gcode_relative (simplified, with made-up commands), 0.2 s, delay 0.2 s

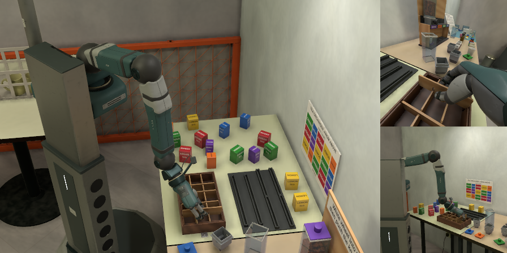R 65 -552 65, 41 -30 -86, -61 -79 -1, 14, tips 16 33 124, 21 61 125, 4 62 126. Base. Camera -827 -1345 1356, 58 55 -60, 68 -73 -2

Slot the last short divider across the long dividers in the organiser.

G91 G1 X0.1 Y-0.1 Z0.5 A0.0 B0.0 C0.0 S13.2
